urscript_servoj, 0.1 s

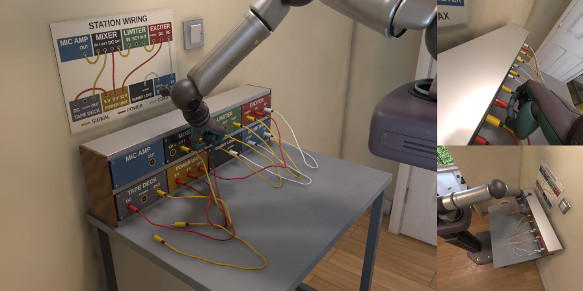R joints 5 77 38 74 92 -71 -19, 639 55 127, 24 3 -97, 1 -100 -3, 0, tips 15 39 106, 19 53 108, 7 45 63, -10 43 56, -22 42 51. Torso joints 849. Base. Camera -76 785 594, 61 -68 -41, -76 -65 -3
servoj([0.0921, 1.3407, 0.6610, 1.2896, 1.5994, -1.2429, -0.3403])
rq_move(255)
set_thumb([0.015, 0.039, 0.106])
set_index([0.019, 0.053, 0.108])
set_middle([0.007, 0.045, 0.063])
set_ring([-0.010, 0.043, 0.056])
set_little([-0.022, 0.042, 0.051])
set_torso([0.849])
set_base([0.000, 0.000, 0.0000])

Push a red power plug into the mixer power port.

servoj([0.0857, 1.3528, 0.6640, 1.2411, 1.6031, -1.2451, -0.3726])
set_thumb([0.021, 0.060, 0.091])
set_index([0.024, 0.032, 0.092])
set_ring([-0.010, 0.043, 0.057])
set_little([-0.021, 0.042, 0.052])
